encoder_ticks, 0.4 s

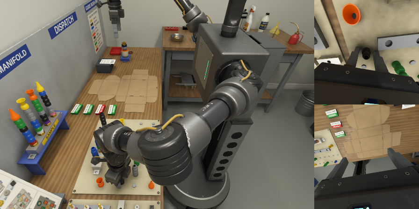R joints 141 20 -136 81 -78 50 136, 556 -288 395, 0 0 -100, 0 -100 0, 110. L joints 97 47 -123 99 -62 0 -62, 499 383 13, 0 0 -100, -38 -92 0, 39. Torso joints 755. Base. Camera 379 734 726, -4 -76 -65, -100 4 2
3655,2276,504,2964,1163,2616,3596,110,3154,2586,644,3180,1347,2052,1346,39,755,0,0,2048

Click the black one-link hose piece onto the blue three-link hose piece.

3655,2276,504,2964,1163,2616,3596,110,3155,2585,644,3179,1346,2053,1345,18,755,0,0,2048
